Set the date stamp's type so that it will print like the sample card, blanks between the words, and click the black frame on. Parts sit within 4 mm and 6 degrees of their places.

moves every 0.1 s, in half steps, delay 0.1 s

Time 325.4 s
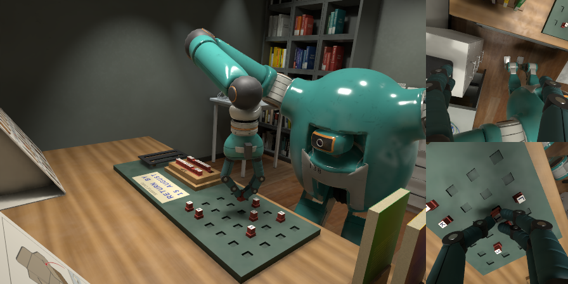C517 R519573405505600504599494514004t500489645i512513647m488508645e489491471 L618514370500600499423500564126t500575645i512426647m488426647e683491360

R459482582
R458492587
R461500588
R462502584
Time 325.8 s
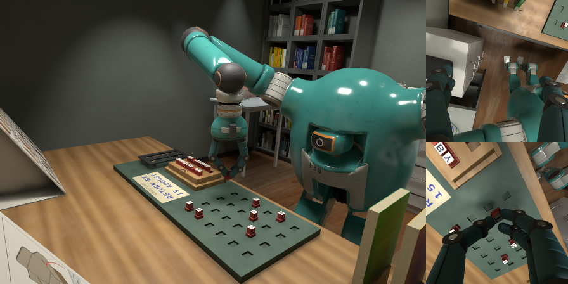C517 R511570423505600503599494514004t500489645i512513647m488508645e484491492 L618514370500600499423500564126t500575645i512426647m488426647e683491360

R464502577
R469508565
R477514550
R485516529
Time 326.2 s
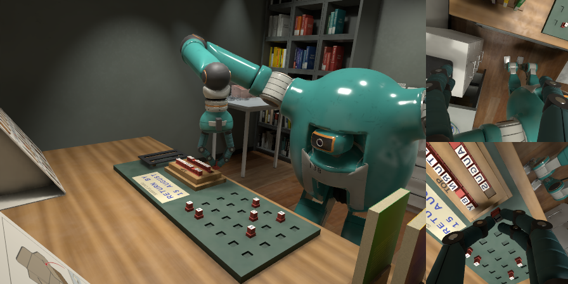C517 R504571439505600503599495514004t500489645i512513647m488508645e482495509 L618514370500600499423500564126t500575645i512426647m488426647e683491360

R494514514
R497508505
hold
hold
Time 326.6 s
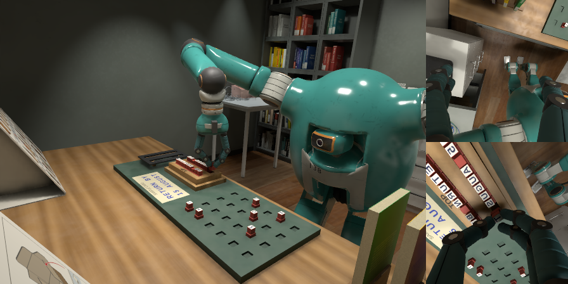C517 R502574442505600504599495514004t500489645i512513647m488508645e482496511 L618514370500600499423500564126t500575645i512426647m488426647e683491360

R495504505501502498500
R492508509501504496500
R494508508
R499508502
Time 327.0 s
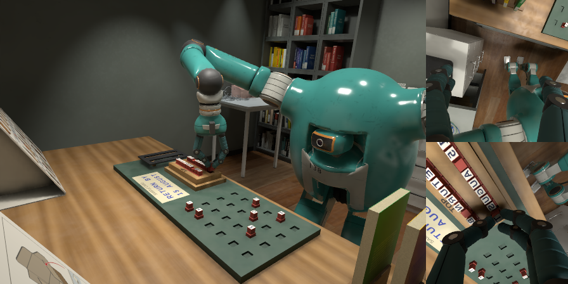C517 R501575444507600504599493513004t500489645i512513647m488508645e482497512 L618514370500600499423500564126t500575645i512426647m488426647e683491360

R500510500
R500510500
R500510500
R500510500e501494498
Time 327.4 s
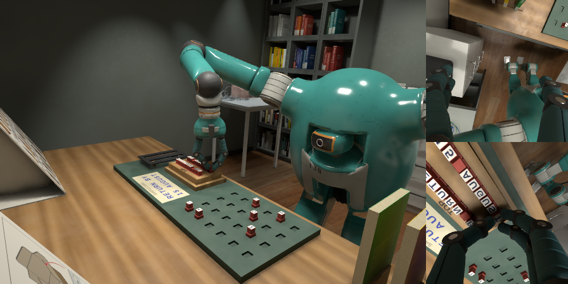C517 R501577444507600504599493512004t500489645i512513647m488508645e482498512 L618514370500600499423500564126t500575645i512426647m488426647e683491360

R500510500
R500508500
hold
hold
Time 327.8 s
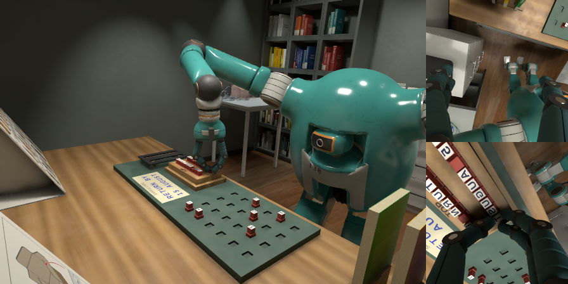C517 R501579444507600504599493513004t500489645i512513647m488508645e482497511 L618514370500600499423500564126t500575645i512426647m488426647e683491360

hold
Rt500502499i500496499
Rt500501500i500499500
Rt500498500i500502500m500502500
Rt500497500i500503500m500503500
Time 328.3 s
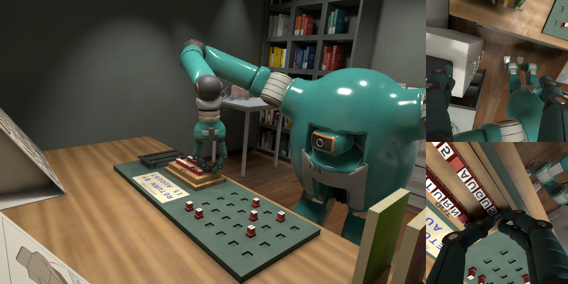C517 R501578444507600504599493513005t500489645i512514647m488508645e482497511 L618514370500600499423500564126t500575645i512426647m488426647e683491360

Rt500496500i500504499m500505500
Rt500491501i500507500m500508501
Rt500490501i500504500m500508501
Rt500490501
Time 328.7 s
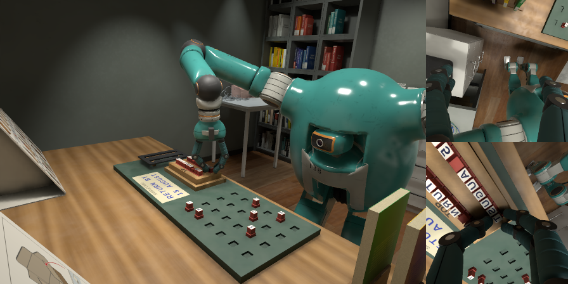C517 R501578444507600504599493513018t500483645i512520647m488516646e482497511 L618514370500600499423500564126t500575645i512426647m488426647e683491360

Rt500492501m500504501
Rt500494501
R500492500t500495501
R502476501
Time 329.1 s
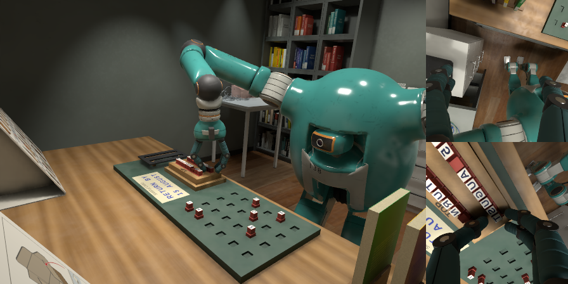C517 R501578444507600504599493513026t500476646i512520647m488519646e482497511 L618514370500600499423500564126t500575645i512426647m488426647e683491360

R501468502500496500500t500501500m500501500
R499472504498488501500t500504500
R492478509498480501500
R482480516499472498500
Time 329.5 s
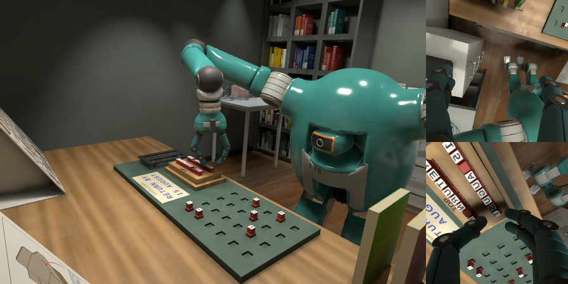C517 R501572445506600503598493521025t500478646i512520647m488520647e483497514 L618514370500600499423500564126t500575645i512426647m488426647e683491360

R473484522499466498500
R468488528498462501500
R465492531498458501500
R465496531500456500500
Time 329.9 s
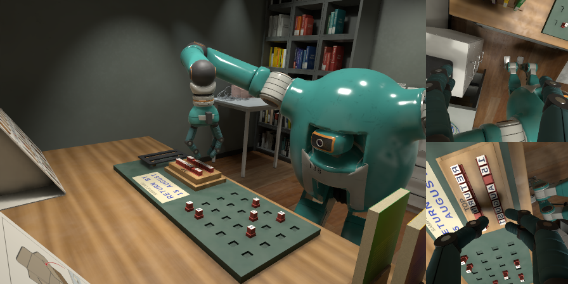C517 R494569451505600504588493548024t500479646i512520647m488520647e484500522 L618514370500600499423500564126t500575645i512426647m488426647e683491360

R465498531500454500500
R465500531498450501500
R465500531498450499500
R465500531498448499500
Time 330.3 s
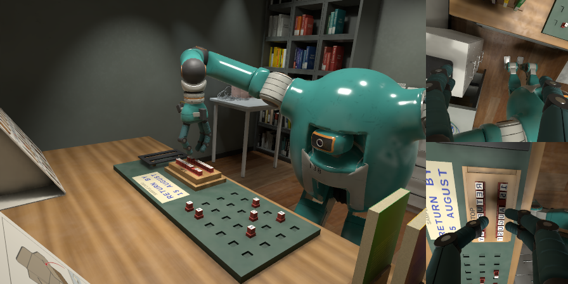C517 R487568458504600504565494576024t500479646i512520647m488520647e486503530 L618514370500600499423500564126t500575645i512426647m488426647e683491360

R465500531498448501500
R465500531498448501500
R465500531498448501500
R465500531498446501500
